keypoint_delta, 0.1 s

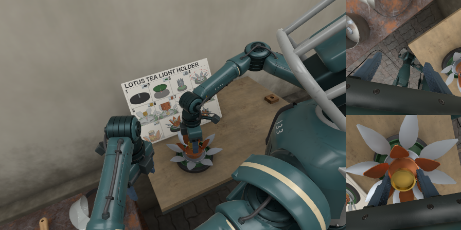R 12 627 554, 0 100 0, 15 0 -99, 52. L -145 518 331, 0 100 -2, 44 2 90, 84. Base. Camera 1571, -7 64 76, 99 11 0

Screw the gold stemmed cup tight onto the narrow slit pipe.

R501500501463501483533501514 B500500500
